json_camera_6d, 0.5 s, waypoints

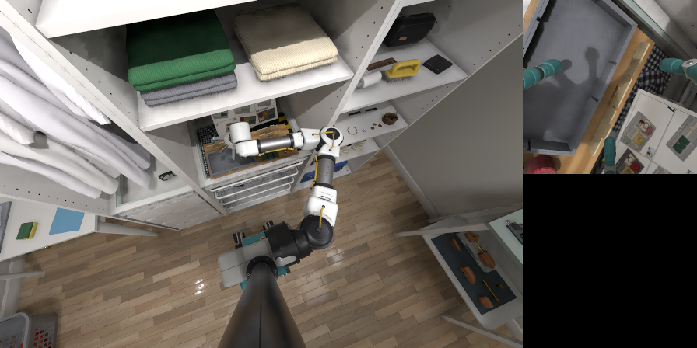R -195 -150 964, -39 5 92, -24 -97 -4, 126, tips 0 -68 200, 61 35 200, -60 35 200. Base. Camera 1026, 0 -39 -92
{"arm": {"position": [-0.195, -0.150, 0.964], "rotation": [-0.891, 0.236, -0.389, -0.237, -0.970, -0.044], "gripper": 0.126, "thumb": [0.000, -0.068, 0.200], "index": [0.061, 0.035, 0.200], "middle": [-0.060, 0.035, 0.200]}, "base": [0.000, 0.000, 0.000]}

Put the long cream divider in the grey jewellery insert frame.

{"arm": {"position": [-0.175, -0.183, 0.999], "rotation": [-0.848, 0.162, -0.504, -0.252, -0.961, 0.117], "gripper": 0.085, "thumb": [0.000, -0.046, 0.200], "index": [0.043, 0.025, 0.200], "middle": [-0.040, 0.023, 0.200]}, "base": [0.000, 0.000, 0.000]}
